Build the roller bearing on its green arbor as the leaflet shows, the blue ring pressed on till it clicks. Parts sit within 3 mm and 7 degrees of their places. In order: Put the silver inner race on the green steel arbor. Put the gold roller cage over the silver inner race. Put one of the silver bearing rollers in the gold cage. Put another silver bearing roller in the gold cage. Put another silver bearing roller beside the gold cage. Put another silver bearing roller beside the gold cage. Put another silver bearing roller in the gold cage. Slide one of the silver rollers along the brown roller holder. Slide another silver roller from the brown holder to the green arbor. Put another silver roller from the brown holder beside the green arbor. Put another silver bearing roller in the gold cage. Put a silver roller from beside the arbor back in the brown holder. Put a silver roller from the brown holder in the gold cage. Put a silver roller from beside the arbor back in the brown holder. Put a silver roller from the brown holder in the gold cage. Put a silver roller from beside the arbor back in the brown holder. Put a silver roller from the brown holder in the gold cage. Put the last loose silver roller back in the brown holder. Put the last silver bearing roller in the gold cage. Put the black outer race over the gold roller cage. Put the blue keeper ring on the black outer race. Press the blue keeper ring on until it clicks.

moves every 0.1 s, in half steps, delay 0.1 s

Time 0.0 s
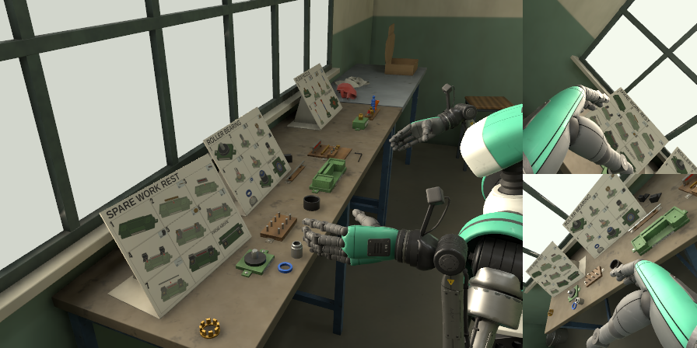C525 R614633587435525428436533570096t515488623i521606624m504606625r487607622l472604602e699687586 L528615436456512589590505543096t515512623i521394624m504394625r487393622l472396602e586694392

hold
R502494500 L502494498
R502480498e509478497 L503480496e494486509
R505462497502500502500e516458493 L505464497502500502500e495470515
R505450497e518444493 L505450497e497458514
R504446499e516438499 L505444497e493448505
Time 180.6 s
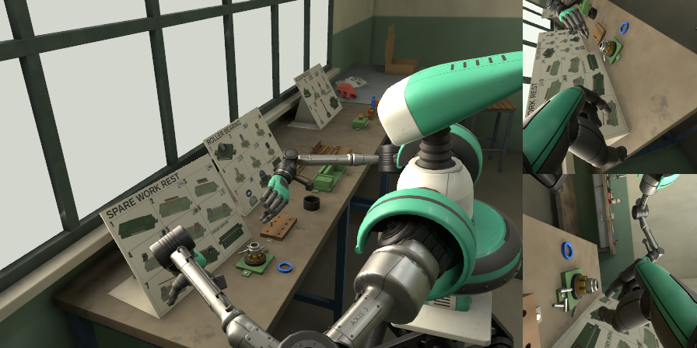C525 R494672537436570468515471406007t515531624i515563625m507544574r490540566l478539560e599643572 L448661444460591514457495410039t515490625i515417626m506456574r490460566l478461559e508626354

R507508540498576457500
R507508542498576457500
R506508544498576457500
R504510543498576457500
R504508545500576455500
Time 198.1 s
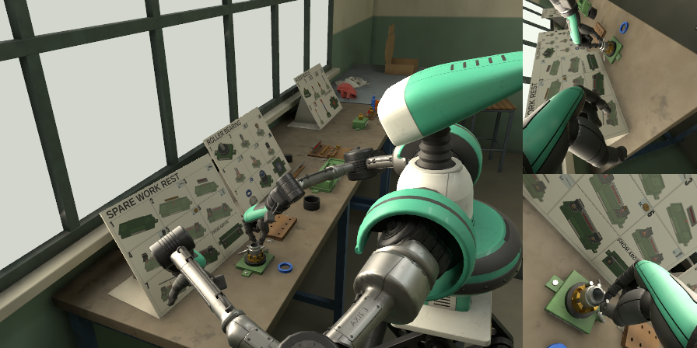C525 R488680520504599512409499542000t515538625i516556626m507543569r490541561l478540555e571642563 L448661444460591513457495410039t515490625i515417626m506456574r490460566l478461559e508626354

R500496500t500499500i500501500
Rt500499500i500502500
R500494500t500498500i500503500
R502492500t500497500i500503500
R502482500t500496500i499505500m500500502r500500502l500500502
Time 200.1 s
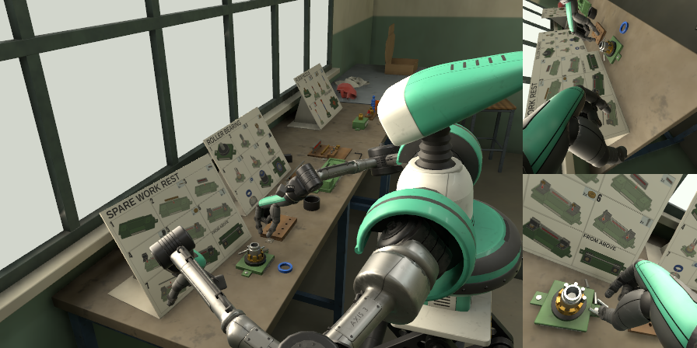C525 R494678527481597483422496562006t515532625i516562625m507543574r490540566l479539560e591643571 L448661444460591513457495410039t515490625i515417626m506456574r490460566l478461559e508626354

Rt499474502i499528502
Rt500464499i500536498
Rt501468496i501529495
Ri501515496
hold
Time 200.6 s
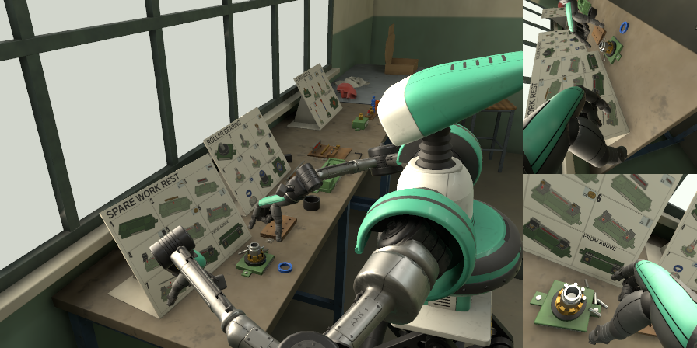C525 R494678527481597483422496562067t515491623i515602625m507544574r490540566l479539560e591643571 L448661444460591513457495410039t515490625i515417626m506456574r490460566l478461559e508626354

hold
hold
hold
R500504500t500510502i500497501
R500508500t500515502i500492501
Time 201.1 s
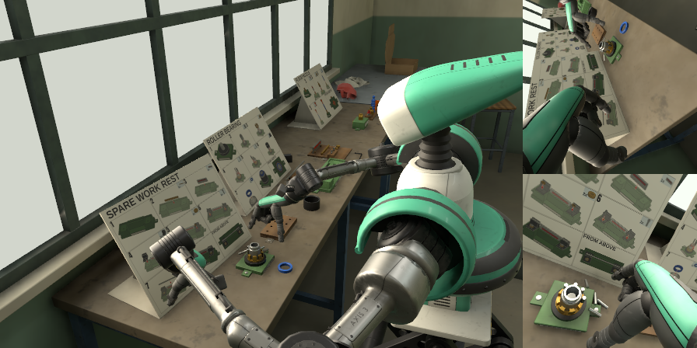C525 R494678527481597483422496562069t515488623i515602625m507544574r490540566l479539560e591643571 L448661444460591513457495410039t515490625i515417626m506456574r490460566l478461559e508626354

R500510500t500515498i500489500
R500512500502500502500t500512492i500491497
R500514500t500512484i500492490
R500514500t500510485i500490483
R500514500t501511490i501490485
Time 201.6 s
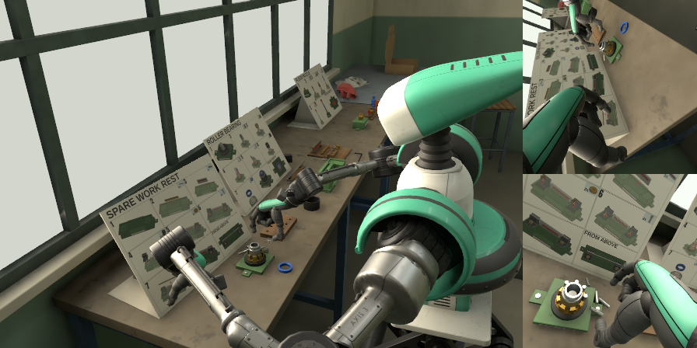C525 R494681527480597484422494562036t516513613i516584619m507544574r490540566l479539560e592644571 L448661444460591513457495410039t515490625i515417626m506456574r490460566l478461559e508626354

R500514500t501511496i501490492
R500512500t501511499i501490498
R500512500t501509500i501488500
R500512500i501490500
R500510500i501495500
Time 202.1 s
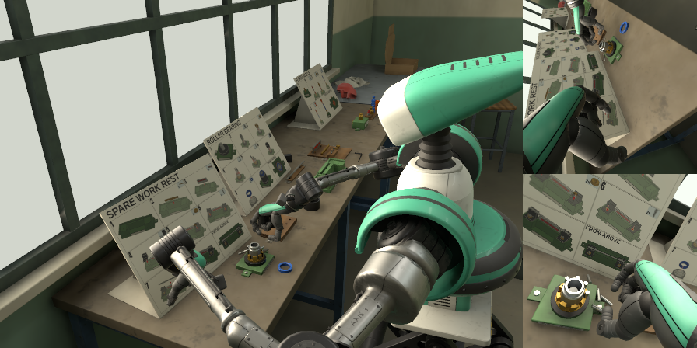C525 R494685527481597484422494562010t517529606i517565608m507543574r490540566l479539560e593645570 L448661444460591513457495410039t515490625i515417626m506456574r490460566l478461559e508626354

R500508500t500502500i500499500
R500508500t500500498i501494497m500500499r500500499l500500499
R500508500t500498500i500498500m499500500r500500501l501500500
R500508500t500501500i500500501r500500501
R502508500t501509497i501494497m500500499r500500499l500500499
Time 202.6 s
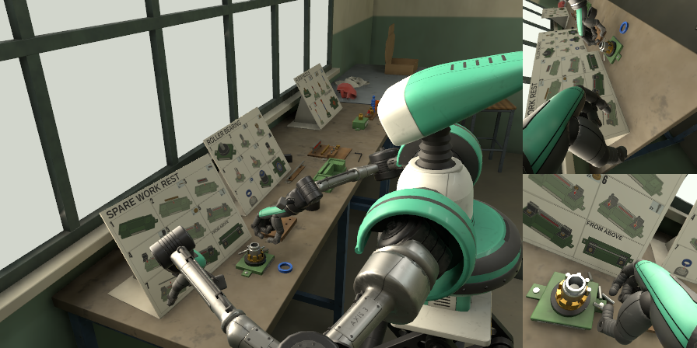C525 R494687527481597484422494562008t518530606i518561607m506543574r490540566l479539559e593646570 L448661444460591513457495410039t515490625i515417626m506456574r490460566l478461559e508626354

R502508500t500501500i500501500m500500501r500501500l499500500
R500508500t500500501m500500501l500500501
Rr500500501l501500501
R500502500
hold
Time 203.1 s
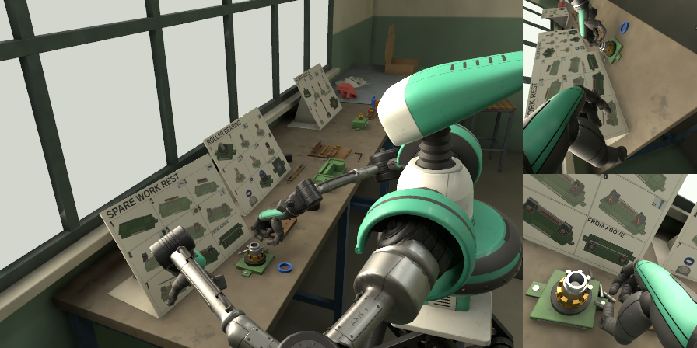C525 R494689528480597484422494562005t518533606i518562607m506543574r490540566l479539560e593647569 L448661444460591513457495410039t515490625i515417626m506456574r490460566l478461559e508626354

hold
hold
hold
R502510500500496500500t500501500i500499500
R502520500500490500500t500504498i500497499m500500498r500500498l500500498
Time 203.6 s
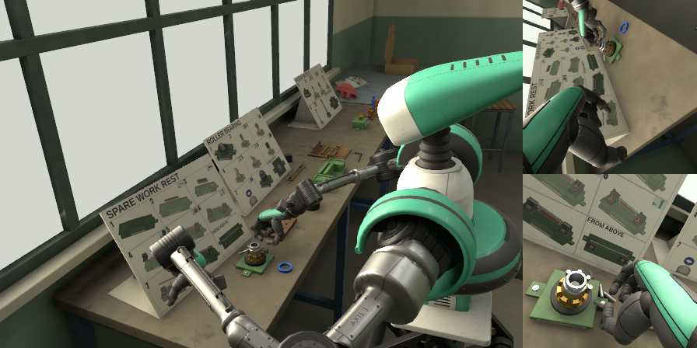C525 R494689528480597484422494562005t518533606i518562607m506543574r490540566l479539560e593647569 L448661444460591513457495410039t515490625i515417626m506456574r490460566l478461559e508626354

R502524500500488498500t500502500i500499500m500500499r500500499l500500499
R502522500500490498500t500499501m500500501e507494505
R502518502t500498501m500500501r500500501l500500501
R502514502
R500510500
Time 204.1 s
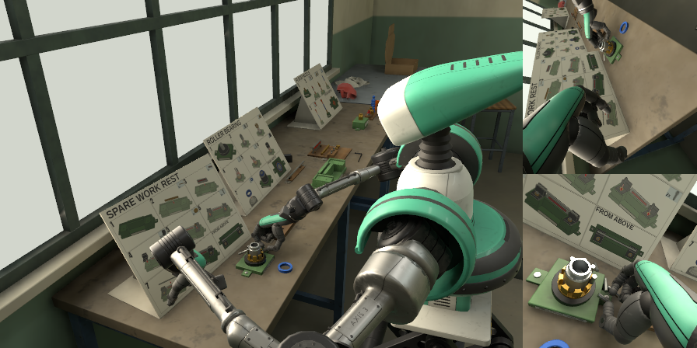C525 R494695528483597483417495556004t518534606i518561607m506543574r490540566l479539559e595646570 L448661444460591513457495410039t515490625i515417626m506456574r490460566l478461559e508626354

R500506500
hold
hold
hold
hold
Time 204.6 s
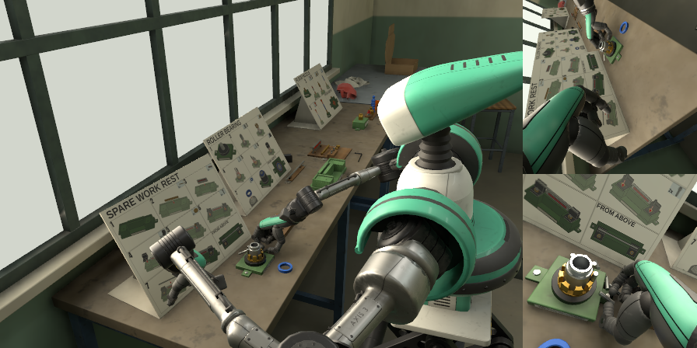C525 R494696528483597483417495556004t518533606i518561607m506543574r490540566l479539560e595647570 L448661444460591513457495410039t515490625i515417626m506456574r490460566l478461559e508626354

hold
R500500500
R500502500t500503500i500498500
Rt500505500i500496501
hold
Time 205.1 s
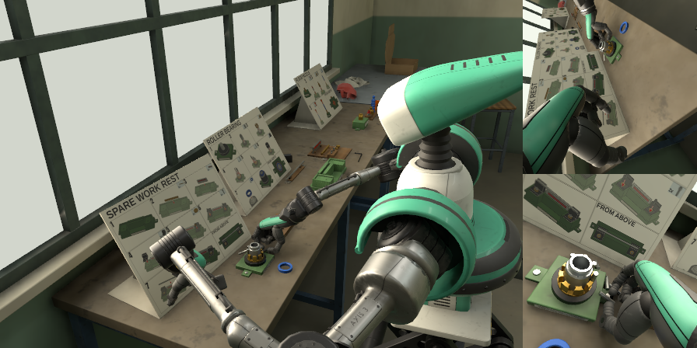C525 R494696528483597483417495556002t518535606i518560608m506543574r490540566l479539560e595647570 L448661444460591513457495410039t515490625i515417626m506456574r490460566l478461559e508626354

Ri501495500
Ri501495500
Rt499498500i500497500
Rt500499499i500499499r500500499l500500499
Rt500502498i500498498m500500497r500500497l500500497
